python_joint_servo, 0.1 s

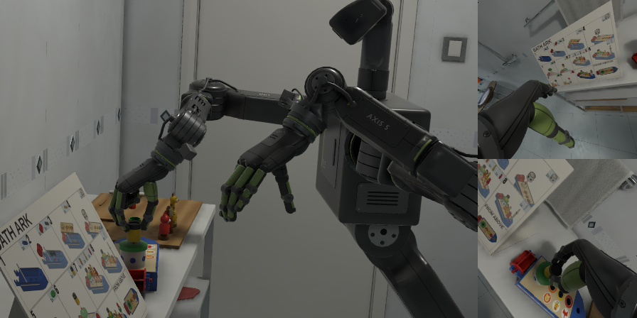R joints 94 12 -96 96 57 -74 79, 507 63 130, 0 2 -100, 98 20 0, 21, tips 14 29 124, 24 64 125, 6 64 125, -10 43 56, -22 42 50. L joints 97 104 -60 138 86 -94 52, 296 401 267, -1 0 -100, -94 -35 0, 96, tips 15 12 123, 21 -106 124, 4 -106 125, -13 -107 122, -28 -104 102. Torso joints 413. Base. Camera 456 1646 613, -10 -97 -21, -99 8 6
right.servo_j([1.640, 0.207, -1.669, 1.671, 0.994, -1.296, 1.385])
right.gripper.move(0.021)
right.move_thumb(0.014, 0.029, 0.124)
right.move_index(0.024, 0.064, 0.125)
right.move_middle(0.006, 0.064, 0.125)
right.move_ring(-0.010, 0.043, 0.056)
right.move_little(-0.022, 0.042, 0.050)
left.servo_j([1.684, 1.815, -1.051, 2.410, 1.500, -1.633, 0.906])
left.gripper.move(0.096)
left.move_thumb(0.015, 0.012, 0.123)
left.move_index(0.021, -0.106, 0.124)
left.move_middle(0.004, -0.106, 0.125)
left.move_ring(-0.013, -0.107, 0.122)
left.move_little(-0.028, -0.104, 0.102)
torso.move(0.413)
base.move(0.000, 0.000, 0.000)

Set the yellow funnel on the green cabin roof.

right.servo_j([1.633, 0.048, -1.658, 1.539, 1.009, -1.612, 1.786])
right.gripper.move(0.006)
right.move_thumb(0.018, 0.047, 0.119)
right.move_index(0.023, 0.056, 0.123)
right.move_middle(0.006, 0.057, 0.122)
right.move_little(-0.021, 0.042, 0.050)
left.servo_j([1.685, 1.812, -1.048, 2.407, 1.502, -1.636, 0.905])
